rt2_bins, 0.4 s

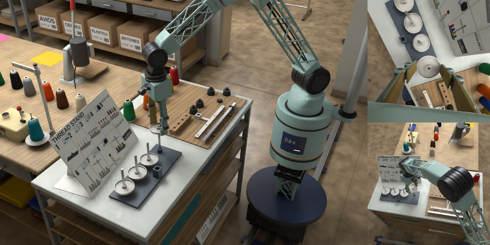R 652 -501 171, 0 0 -100, -48 -88 0, 82. Camera 1784 256 1155, -71 -40 -58, -48 88 0

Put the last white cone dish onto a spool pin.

0 128 128 122 125 129 128 150
